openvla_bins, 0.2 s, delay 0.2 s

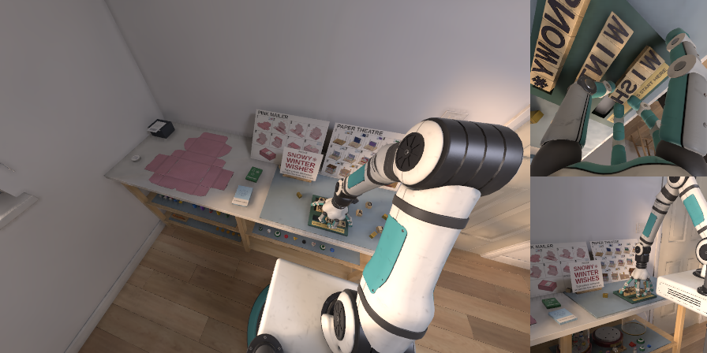R 302 205 843, -1 63 77, -57 63 -52, 27, tips 0 -22 147, 95 -31 142, 13 19 147, -11 16 146, -96 -31 142. Base. Camera 828, 0 -62 -78

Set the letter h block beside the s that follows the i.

128 128 128 128 128 128 59 128 125 127 136 126 123 128 128 128 127 129 128 119 125 122 128 128 128
